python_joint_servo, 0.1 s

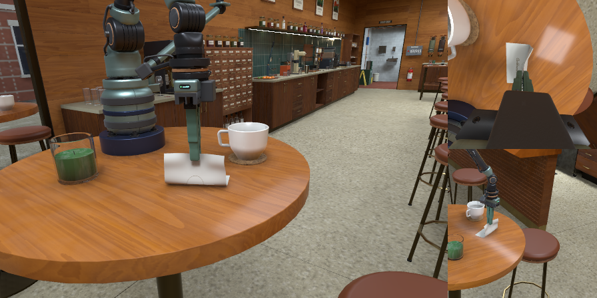R joints 17 19 126 35 -45, 325 -98 65, 0 0 -100, 47 -88 0, 2. Camera 673 -477 235, -57 76 -31, 81 59 -3
arm.servo_j([0.293, 0.334, 2.197, 0.615, -0.779])
arm.gripper.move(0.002)

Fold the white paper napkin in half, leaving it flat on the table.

arm.servo_j([0.246, 0.343, 2.255, 0.551, -0.733])
arm.gripper.move(0.000)
